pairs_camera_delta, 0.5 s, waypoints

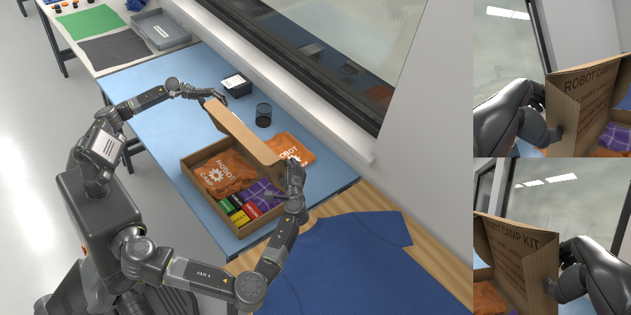R 165 51 1474, -25 -11 96, 34 -94 -2, 28, tips 15 31 121, 20 76 125, 4 73 124, -12 76 122, -27 77 109. L -76 -197 1702, 60 78 16, -76 50 42, 40, tips 14 -22 124, 21 -77 125, 4 -77 124, -12 -77 122, -27 -78 109. Base. Camera 1385, 1 -68 -74

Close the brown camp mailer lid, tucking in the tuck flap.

R: position x=-13 y=+15 z=+5 rotation rx=+0.0 ry=+0.0 rz=-0.7 grip=-1 thumb thumb_x=-1 thumb_y=-5 thumb_z=+2 index index_x=+1 index_y=-7 index_z=+0 middle middle_x=+0 middle_y=-4 middle_z=+1 ring ring_x=+0 ring_y=-8 ring_z=+0 little little_x=+0 little_y=-8 little_z=+0 | L: position x=-12 y=+14 z=+3 rotation rx=+0.4 ry=+0.3 rz=+0.3 grip=-24 thumb thumb_x=+1 thumb_y=-6 thumb_z=-1 index index_x=+0 index_y=+9 index_z=+0 middle middle_x=+0 middle_y=+7 middle_z=+0 ring ring_x=+0 ring_y=+9 ring_z=+0 little little_x=+0 little_y=+9 little_z=+0 | base forward=+0 left=+0 turn_left=+0.0
